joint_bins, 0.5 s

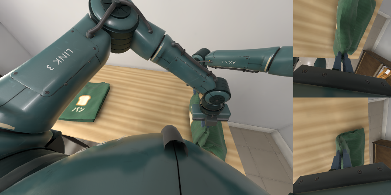R joints 100 21 -119 75 -84 81 -129, 543 -185 167, 0 -27 -96, 1 -96 27, 7. L joints 109 -15 -117 89 110 -44 96, 337 -194 178, 2 -29 -96, 1 -96 29, 7. Torso joints 454. Base. Head 12 50. Camera 105 16 578, 63 13 -77, 21 -98 0

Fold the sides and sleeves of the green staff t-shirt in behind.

118 115 128 118 126 123 135 15 116 140 122 143 104 133 139 14 127 128 128 128 128 128
